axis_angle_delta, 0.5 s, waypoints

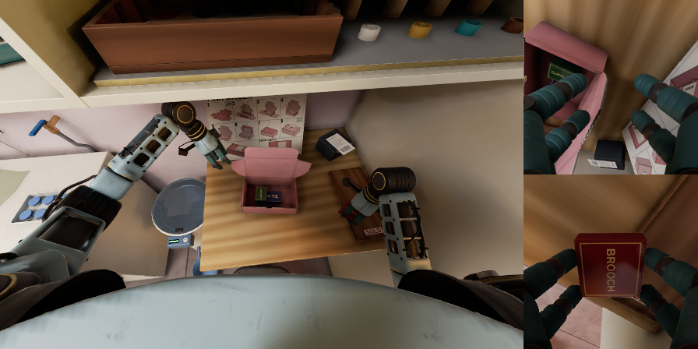R 335 -321 965, 0 -1 -100, 69 -72 0, 51, tips 18 -33 131, 19 33 131, -19 33 131, -19 -33 131. L 509 145 1041, 0 -34 -94, 91 39 -14, 38, tips 19 27 131, 19 -27 131, -19 -27 131, -19 27 131. Base. Head 0 58. Camera 122 -1 1556, 53 0 -85, 0 -100 0

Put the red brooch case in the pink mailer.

right position: 8.1 22.2 -0.2; rotation: 0.00 0.00 1.00 39.7; gripper: 3.6; thumb: 0.0 1.1 -0.2; index: 0.0 -1.7 -0.4; middle: 0.0 -1.7 -0.4; ring: 0.0 1.8 -0.4
left position: 0.0 0.1 0.0; rotation: -0.98 0.18 -0.04 0.1; gripper: 3.8; thumb: 0.0 0.0 0.0; index: 0.0 0.0 0.0; middle: 0.0 0.0 0.0; ring: 0.0 0.0 0.0
base: 0.0 0.0 0.0
